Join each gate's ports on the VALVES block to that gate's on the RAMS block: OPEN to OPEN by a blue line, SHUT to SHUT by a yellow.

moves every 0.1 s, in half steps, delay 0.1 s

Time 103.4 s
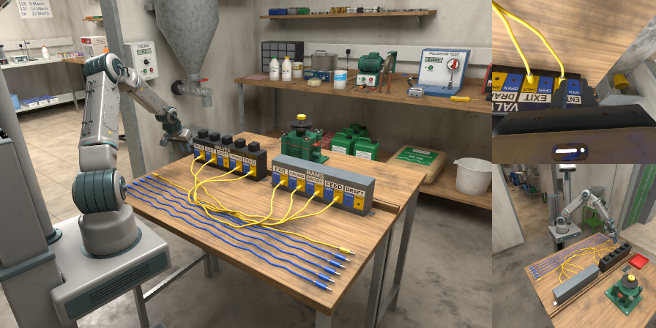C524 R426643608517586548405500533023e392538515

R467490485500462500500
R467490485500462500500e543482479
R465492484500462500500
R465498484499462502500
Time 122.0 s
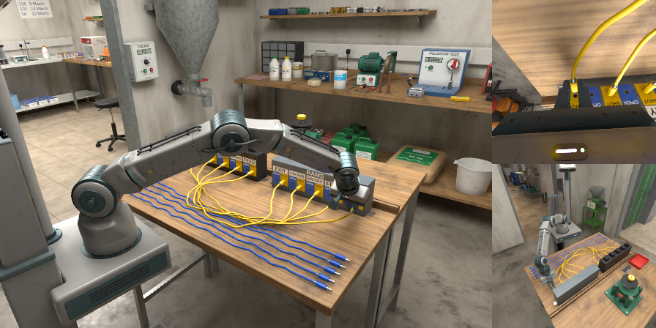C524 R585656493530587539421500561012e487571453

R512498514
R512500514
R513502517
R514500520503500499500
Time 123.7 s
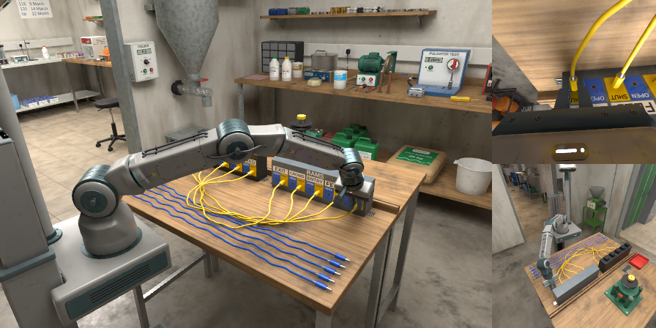C524 R590656499530587539421501561012e489579459

R513502517503500499500
R516504524504500498500
R517502522502500497500
R517502519499500497500
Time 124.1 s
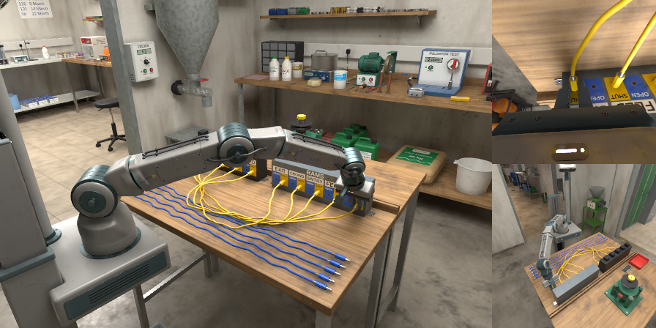C524 R590656499529588539421499561012e490582459

R511502513
R505502507503500495500
hold
R505500507
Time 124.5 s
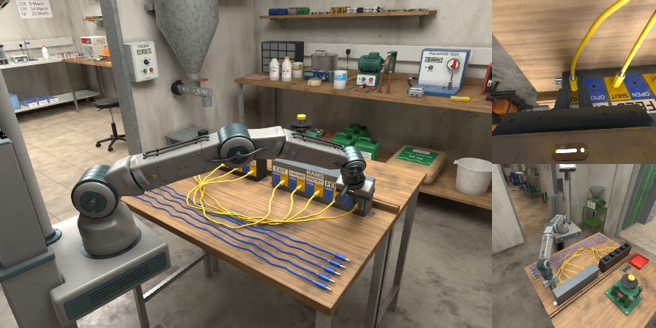C524 R590656499529588538421500561012e490582460

hold
R505500508
R503500506
R501500503
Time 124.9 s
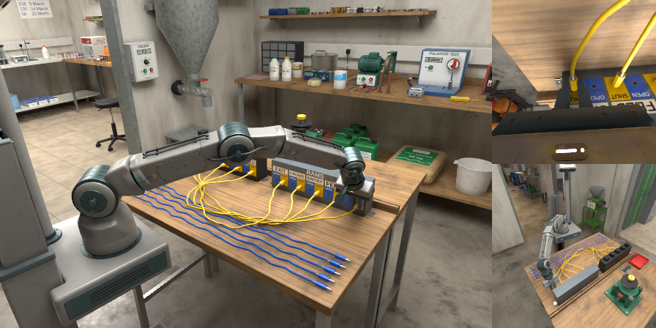C524 R590656499529588538421500561012e490581460

R497500498
R495500497
hold
hold
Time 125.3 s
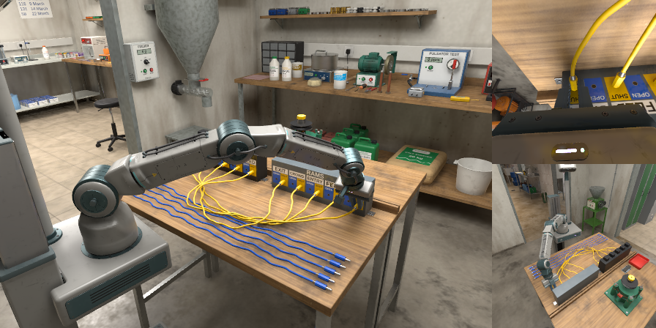C524 R590656499530587539421501561012e490579459

R495500497502500501510
hold
hold
R500502500499498502500
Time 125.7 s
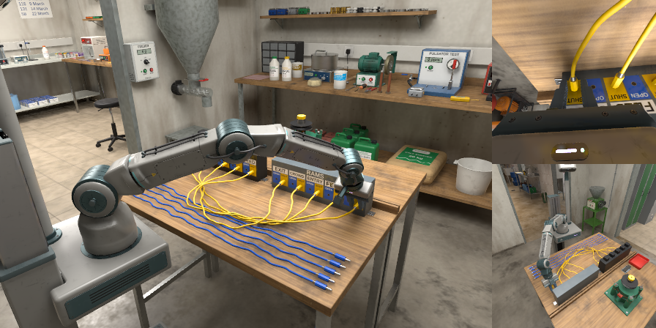C524 R589656499530587539421500561022e489578458

R498498499
R488478488500500500500
R479456473501504498500
R470444457501514498500
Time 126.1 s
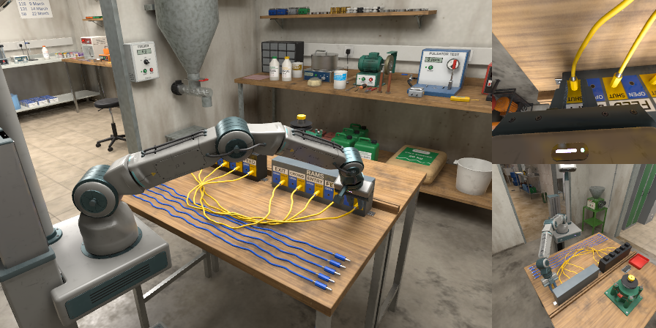C524 R588654497530587539421500561022e489577458

R468450451500524500500
R472466453500532500500
R478480459500538500500
R483488462500540500500
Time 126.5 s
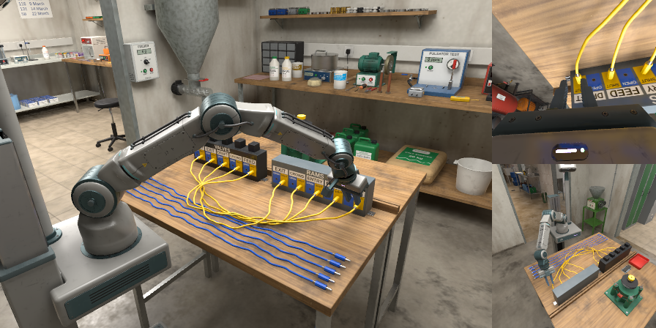C524 R582645487537587533433500575022e482560454

R484488465499538502500
R483490462499538502500
R483490462500540500500
R481490461500540500500
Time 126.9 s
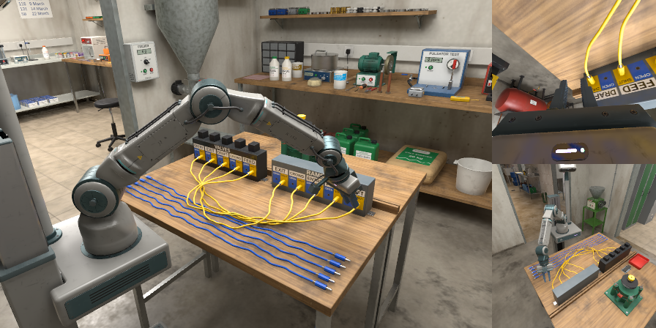C524 R579642480545587522457500590022e476551457

R483490462500538500500
R483494462497538501500
R483498462497540501500
R481500461499540502500
